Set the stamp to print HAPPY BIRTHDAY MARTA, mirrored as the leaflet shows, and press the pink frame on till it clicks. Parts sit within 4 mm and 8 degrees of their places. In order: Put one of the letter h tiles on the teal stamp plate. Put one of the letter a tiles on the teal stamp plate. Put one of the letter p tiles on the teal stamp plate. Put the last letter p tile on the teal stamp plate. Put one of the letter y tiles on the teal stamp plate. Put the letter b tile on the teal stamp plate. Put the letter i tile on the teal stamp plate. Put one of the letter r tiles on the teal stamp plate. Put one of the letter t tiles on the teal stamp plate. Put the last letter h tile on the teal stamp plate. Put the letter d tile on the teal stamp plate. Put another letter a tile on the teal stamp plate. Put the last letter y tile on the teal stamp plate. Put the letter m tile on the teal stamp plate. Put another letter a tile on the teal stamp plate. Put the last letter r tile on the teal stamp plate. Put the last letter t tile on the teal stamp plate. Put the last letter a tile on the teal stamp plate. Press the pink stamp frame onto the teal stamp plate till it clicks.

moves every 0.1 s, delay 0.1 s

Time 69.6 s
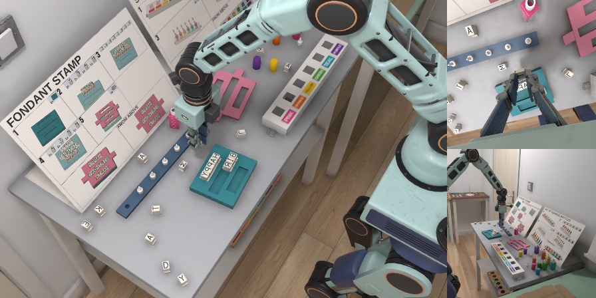C557 R488769429499600500563500577018e546636406

R516500485500543499500
R516500485500544499500
R516501484500544500500
R516502485500543500500
R515502487499540499500
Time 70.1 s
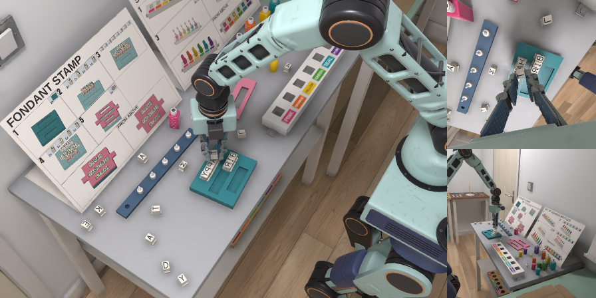C557 R496769420500600500600500505018e549632394

R511508490499531500500
R508514493500520500500
R504516496500510500500
R501514499500503500500
R500510501
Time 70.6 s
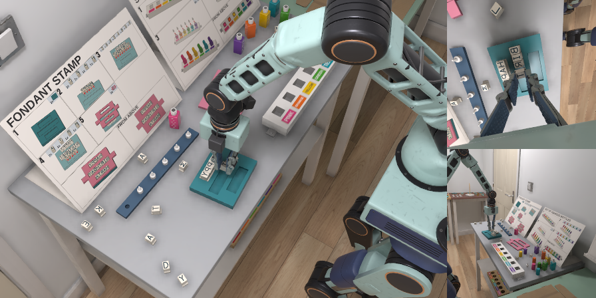C557 R502774415500600500590500456018e548633388

R499506501
hold
hold
hold
R500501500
R500502501
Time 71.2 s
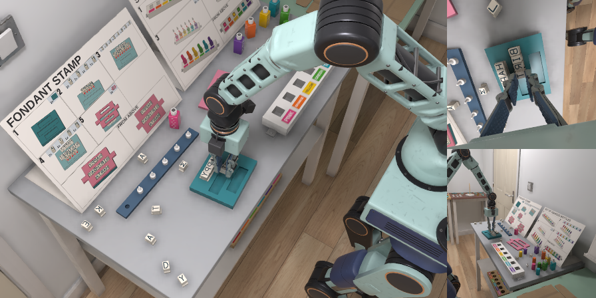C557 R502777416500600500590500456018e546635389

R500504501
R500505501
R500506501
R500505501
hold
